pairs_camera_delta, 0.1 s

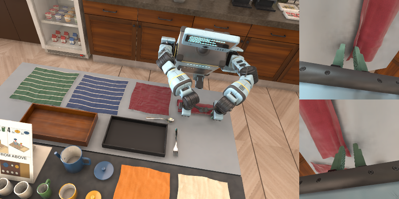R 214 78 1301, -3 37 93, -15 92 -37, 20. L 398 101 1302, -3 36 93, 14 -92 37, 21. Base. Camera 1010, 9 -68 -73

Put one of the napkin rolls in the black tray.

R: position x=-1 y=+8 z=-5 rotation rx=-4.8 ry=-1.0 rz=+0.4 | L: position x=-2 y=+8 z=-6 rotation rx=-4.7 ry=-0.4 rz=-0.1 | base forward=+0 left=+0 turn_left=+0.0
